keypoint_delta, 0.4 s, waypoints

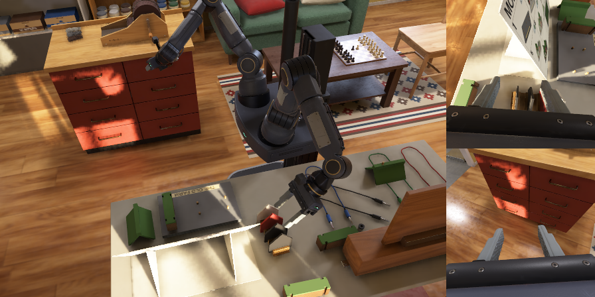R -384 939 1541, -51 64 57, 75 0 66, 56. L 148 931 643, -65 73 -19, -28 0 96, 66. Base. Camera 1148, -3 70 71, 100 4 0

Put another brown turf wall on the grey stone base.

R500500500 L574576378503500513490499510 B500500500
